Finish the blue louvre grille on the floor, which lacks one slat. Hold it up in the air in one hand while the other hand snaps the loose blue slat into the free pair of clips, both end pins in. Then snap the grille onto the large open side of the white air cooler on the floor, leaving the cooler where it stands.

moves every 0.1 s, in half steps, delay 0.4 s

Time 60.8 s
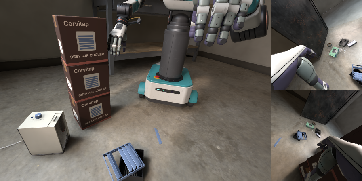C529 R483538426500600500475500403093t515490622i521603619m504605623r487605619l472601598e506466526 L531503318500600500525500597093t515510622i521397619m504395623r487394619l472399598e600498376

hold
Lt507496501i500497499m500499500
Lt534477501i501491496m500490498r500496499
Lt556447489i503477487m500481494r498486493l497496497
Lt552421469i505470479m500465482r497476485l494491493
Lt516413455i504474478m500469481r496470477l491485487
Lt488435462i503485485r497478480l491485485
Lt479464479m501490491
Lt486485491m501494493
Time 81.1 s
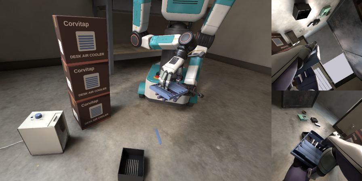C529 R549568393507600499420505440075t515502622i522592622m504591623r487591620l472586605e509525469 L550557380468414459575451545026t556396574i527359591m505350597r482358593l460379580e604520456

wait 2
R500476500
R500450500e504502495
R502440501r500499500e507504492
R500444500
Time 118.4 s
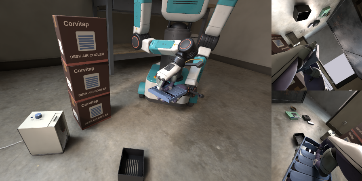C529 R539572382500600499411499454000t517543599i520553602m507533573r492529566l483531558e511527459 L550558380467415460574450545026t555396574i527359591m505351598r482359593l460381582e611521453

R499500504t502508497i502492494m500499496r500500496l501500497 Lt501501500m498513512
R500496506t502503500i502497498l501500496 Lt502501500m498510510l500500499
R502494504t501498503i501502500m500499496r500499496l501500496 Lt503501500l500499498
R503494503t501495504i500504502 Lt503501500m499509508l500498498
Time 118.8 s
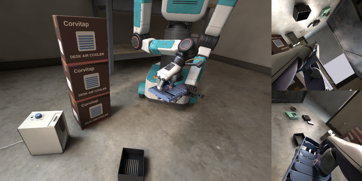C529 R539572382500600499411499454000t516543599i521551600m507533574r492529568l483530560e511527459 L550558380467415460574450545026t555396574i527359591m504352599r482359593l460381583e611521453

R500490503t501494504m500501501r499500499l500500502
R499486502t501499501i499499499m500501505r499501503l501500506 Lt497498500
R499482502t502513492i502488491m500501507r499501505l501500507 Lm500504503
R500476500t504522483i504482483m500501504r500501502l501501504 Lm500502501
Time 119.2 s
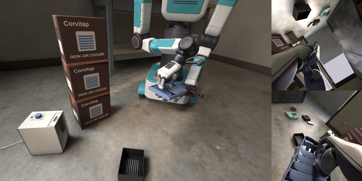C529 R540570382500600500411499454000t516543599i523551600m507532570r492529564l483530556e512527460 L550558380467414460575451545025t557397574i527359591m504356603r482359593l460381582e611521453

R500474500t503518486i504486487m500500498r500500497l501501500 Lm501494495
R500482500t503513491i504489491m500499496l501500496 Lt501500500m501490491
Rt502508495i503493494m500499496 Lm501490490
Rt501503498i502497497m500499496r500499496l500500496
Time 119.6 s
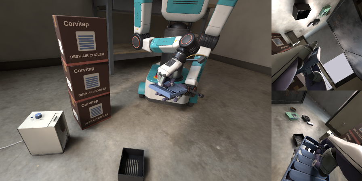C529 R540567383500600500411499454000t517541601i521551599m507533574r492529567l483530559e512527460 L550557380468414460575451545021t557397574i527359591m503362609r482359593l460380581e611521453

Rt501498501i502501500m500499496l500500497
Rt500494503i500505502r500499497 Lt499500500m500498498
Rm500501501r499500500l501500503
Rt500502499i499498499m500502506r499501503l501500506
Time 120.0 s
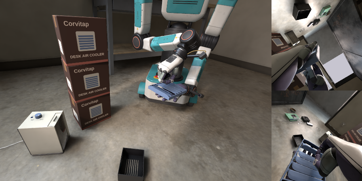C529 R540563383499600500411499454000t517543600i520551599m507532572r492529565l483531557e513527460 L550557380468414459575451544026t557396574i527359591m504353600r482359593l460380581e611521453

Rt502517489i502486489m500502507r500501505l501500507
Rt505526479i505479480m500501504r500501502l501501504
R500498500500496500500t500490504i498512506m499502512r499502512l499502512
R500496500500484500500t500485506i498516506m499501509e476500497
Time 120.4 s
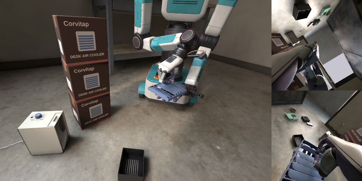C529 R540563383499600500411499454000t517537603i521556601m507532569r492528563l483531555e513527460 L550557380468414459575451544027t556396574i527359591m504349596r482359593l460380581e611521453

R500494500501474498500t500482505i498520506
R500492500501468498500t499485501i498517503m500501503r500501502
R502492501498464499500t499489502i498513501m500502504
R500494500498464499500t499490501i498511500
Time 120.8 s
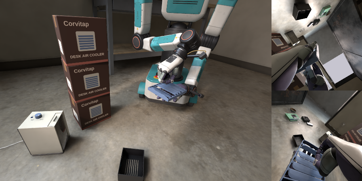C529 R540563383499600500412500453000t517542600i520552599m507533576r492530570l483531562e512527460 L550557380468414459575451544027t556396574i527359591m504349596r482359593l460380581e611521453

R500494500500464500500t499490503i498510503e450494496
R500494500500464500500t499490505i498509508
R500494500500466497500t499489512i499509513
R500492500500466497500t499491513i499509513
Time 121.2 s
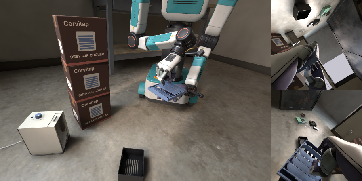C529 R540562383500600500425500434017t516523605i518574605m506535585r491531578l482532570e504526460 L550557380468414459575451544027t556396574i527359591m504349596r482359593l460380581e611521453

R500494500500464500500t499490510i500508508
R500496500500464500500t500493504i500505502e448486489
R500498500501464498500t501495502
R500500500500464497500
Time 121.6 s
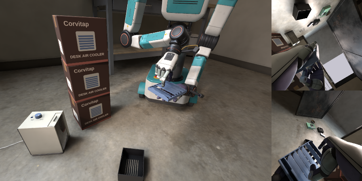C529 R540561383501600500445501416036t515510612i515587613m506536587r491532578l482532570e493525460 L550557380468414459575451544027t556396574i527359591m504349596r482359593l460380581e611521453

R500502500500466497500t501500500i500499500
R500502500500466500500t500501500
R500502500500464500500e451480481
R500502500498464499500
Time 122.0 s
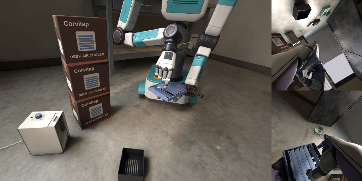C529 R540560383501600501470501405050t515500622i515595621m506536587r491532578l482532570e482522458 L550557380468414459575451544027t556396574i527359591m504349596r482359593l460380581e611521453

R499502502500466497500
R499502502501466498500
R500500500500464500500
R502502501501464498500
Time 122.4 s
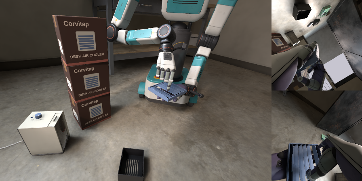C529 R540560383501600501497501400050t515500622i515594621m506536587r491532578l482532570e472518455 L550557380468414459575451544027t556396574i527359591m504349596r482359593l460380581e611521453

R500502500501464498500
R500502500500464497500e462474467
R498502499498468499500
R498502499500470500500
